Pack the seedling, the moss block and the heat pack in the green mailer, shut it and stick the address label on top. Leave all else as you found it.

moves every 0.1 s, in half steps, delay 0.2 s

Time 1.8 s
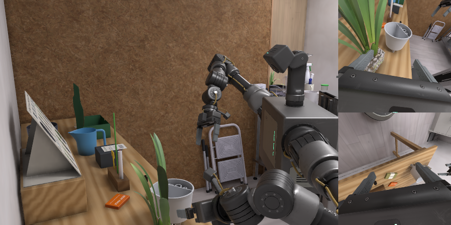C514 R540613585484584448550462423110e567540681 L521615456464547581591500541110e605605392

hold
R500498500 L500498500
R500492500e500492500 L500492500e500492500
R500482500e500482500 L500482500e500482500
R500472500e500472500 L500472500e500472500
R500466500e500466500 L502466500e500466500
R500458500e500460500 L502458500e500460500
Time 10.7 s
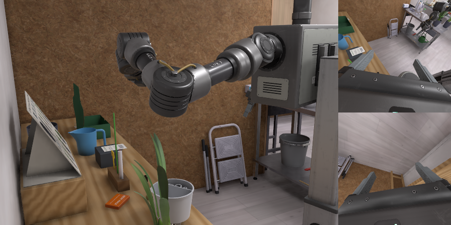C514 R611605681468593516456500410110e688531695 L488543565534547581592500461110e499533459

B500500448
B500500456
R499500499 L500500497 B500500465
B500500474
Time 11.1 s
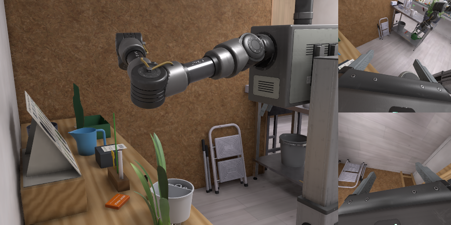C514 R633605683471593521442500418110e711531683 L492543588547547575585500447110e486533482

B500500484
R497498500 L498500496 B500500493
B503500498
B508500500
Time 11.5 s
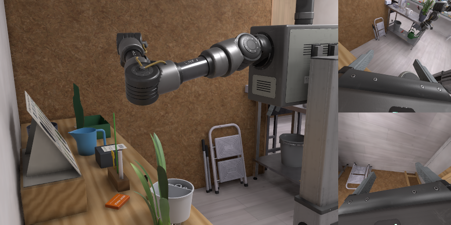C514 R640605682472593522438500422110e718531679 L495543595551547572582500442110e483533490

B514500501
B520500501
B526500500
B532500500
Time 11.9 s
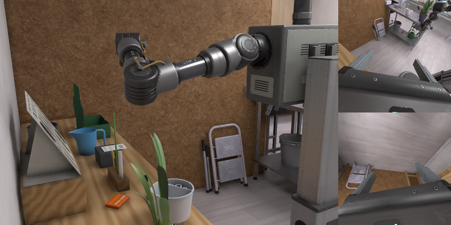C514 R638605687472593523438500422110e716531684 L492543599551547572582500442110e480533494

R499502502 B538500500
B543500500
B547500499
B552500499
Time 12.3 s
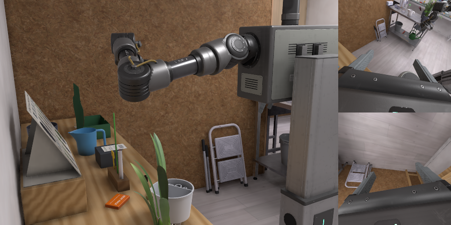C514 R631605701472593523438500422110e708531698 L485543613551547572582500442110e473533509

B557500499
B561500500
B564500500
B567500500
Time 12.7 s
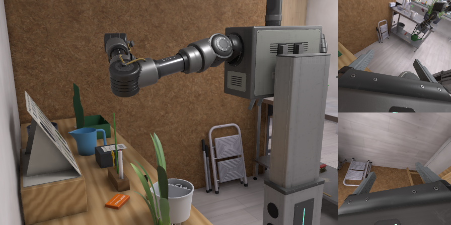C514 R620605722472593523438500422110e698531719 L475543635551547572582500442110e462533530

B570500499
B571500499
B573500499
B574500499
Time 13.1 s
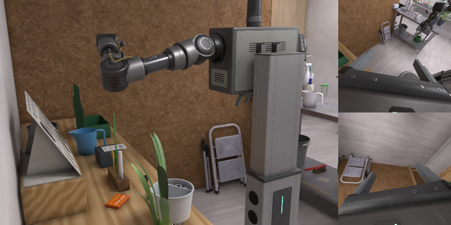C514 R607605749472593523437500422110e685531746 L461543662551547572582500442110e449533557

B575500499
B575500500
B573500500
B572500499
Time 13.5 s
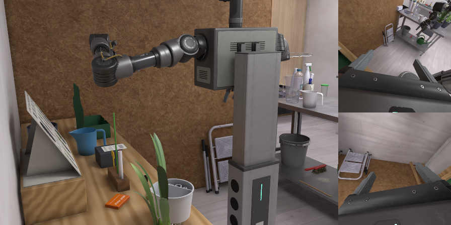C514 R593605778472593523437500422110e671531775 L447543691551547572581500442110e435533586

B572500499
B568500499
B567500499
B564500499
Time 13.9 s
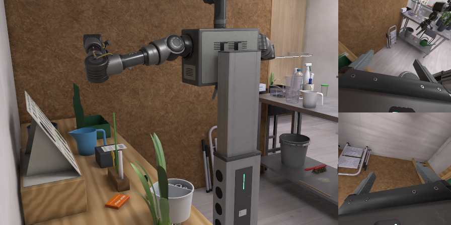C514 R580605806472593523437500422110e658531802 L434543719551547572581500442110e421533614

B559500500
B556500500
B552500500
B546500499
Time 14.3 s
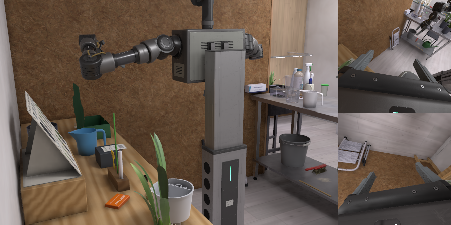C514 R569605830473593523437500422110e646531825 L422543743551547572581500442110e410533638

B542500499
B536500500
B531500500
B525500500
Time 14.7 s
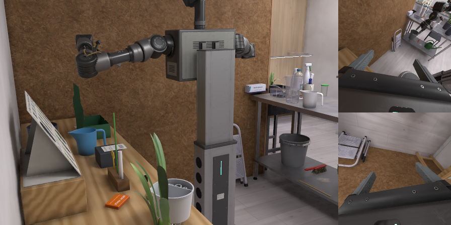C514 R561605846473593523437500422110e639531842 L414543760552547572581500442110e401533655

B519500500
B513500500
B507500500
B503500502
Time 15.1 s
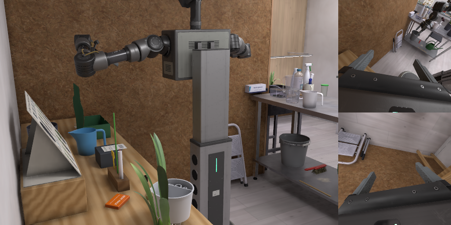C514 R557605854473593523437500422110e635531849 L410543768552547572581500441110e398533663

B501500508
B503500517
B505500527
R494500501 L497502500 B507500536
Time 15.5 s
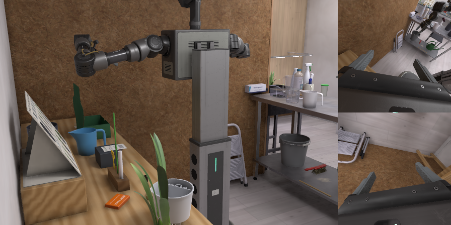C514 R554605855472593522439500421110e631531853 L409543765550547573582500443110e398533660

B508500545
B510500552
L498500496 B511501558
R500500500 B512501565
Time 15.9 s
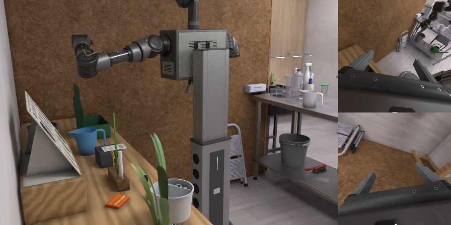C514 R534605858469593518449500414110e612531866 L403543751540547578589500454110e406534645

B513501570
R497500500 B514501573
B515501577
B515501580
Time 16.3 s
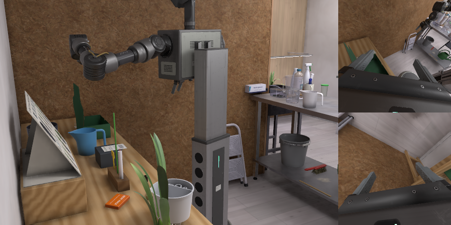C514 R503605858466593512468500405110e577531881 L397543725523547585596500474110e421534623

B515501582
B516501583
B516501583
B516501581
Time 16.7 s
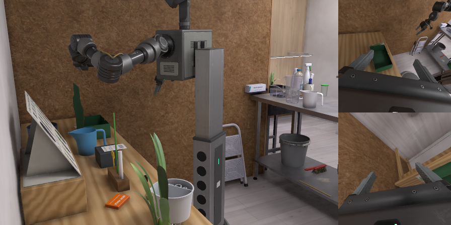C514 R468605849464593503492500400110e534531890 L396543695502547588600500498110e445534602

L500500500 B515501578
B514501574
B513501571
B512501564
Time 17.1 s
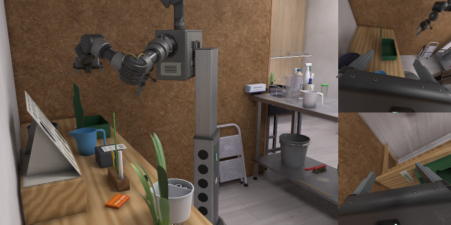C514 R436605833465593495515500401110e491531888 L403543666481547586598500521110e472534587

B511501557
B510501551
R502500502 B508501543
B507501534
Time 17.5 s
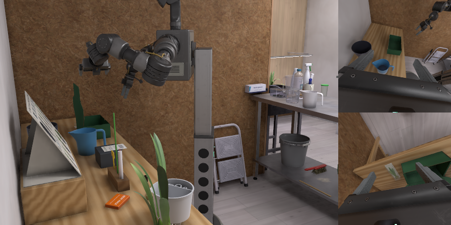C514 R416605816466593489533500406110e460531880 L412543646466547582592500538110e495534580

L502498504 B505501526
R502500502 B503500517
R501500504 L499500504
L500500502
